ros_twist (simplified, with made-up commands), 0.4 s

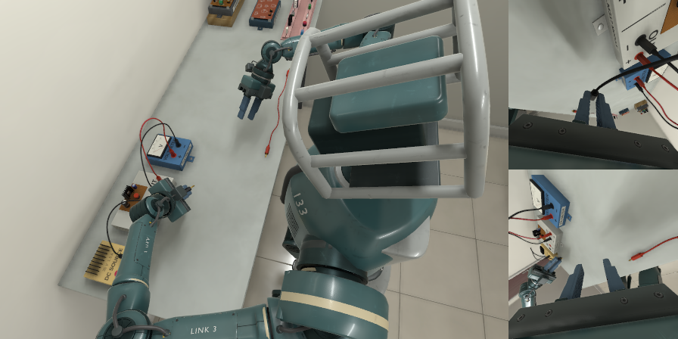R 349 -330 153, 27 59 -76, -53 -57 -63, 36. L 468 -47 97, -1 -66 -76, 72 -53 45, 12. Base. Camera 121 282 909, 17 -48 -86, -97 -25 -5

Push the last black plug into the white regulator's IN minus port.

right_twist: {linear: {x: 0.000, y: 0.000, z: 0.000}, angular: {x: 0.00, y: 0.00, z: 0.00}}
right_gripper: {position: 0.036}
left_twist: {linear: {x: 0.060, y: 0.100, z: 0.030}, angular: {x: 0.27, y: -0.90, z: -0.06}}
left_gripper: {position: 0.000}
cmd_vel: {linear: {x: 0.000, y: 0.000}, angular: {z: 0.000}}
